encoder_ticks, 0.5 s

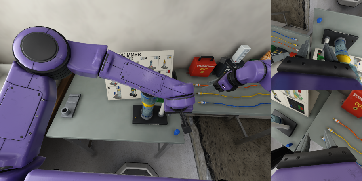R joints 132 79 42 108 87 65 -39, 526 -346 204, 35 31 -88, 68 -73 2, 48. L joints 118 -4 71 101 82 62 -94, 375 -165 205, 22 -26 -94, 5 97 -25, 51. Torso joints 763. Base. Head 3 53. Camera 124 4 690, 59 3 -80, 5 -100 0
3550,2946,2531,3277,3034,2782,1607,48,3394,2008,2853,3203,2982,2755,973,51,763,0,0,2048,2082,2656

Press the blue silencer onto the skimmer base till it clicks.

3550,2946,2531,3278,3033,2782,1607,48,3385,1991,2817,3240,2918,2675,815,51,763,0,0,2048,2083,2656
